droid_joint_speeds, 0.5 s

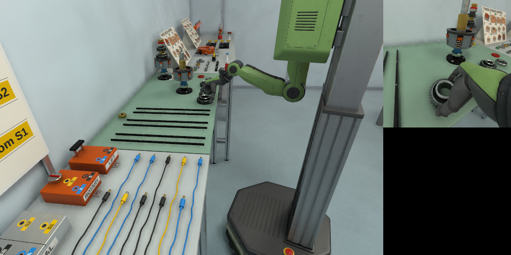R joints -9 -3 120 -66 37, 464 -116 817, 23 41 -88, 87 -49 0, 52, tips 16 2 125, 15 93 126, 7 44 70, -10 41 62. Torso joints 706. Base. Camera 16 907 1303, 40 -76 -51, -90 -44 -4

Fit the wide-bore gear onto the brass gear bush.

[0.02, 0.00, 0.07, -0.09, 0.00, 0.62, 0.000, 0.000, 0.000, 0.000, 0.000, 0.000, 0.000, 0.000, -0.008, 0.000, 0.002, -0.007, 0.000, 0.000, 0.000, 0.000]
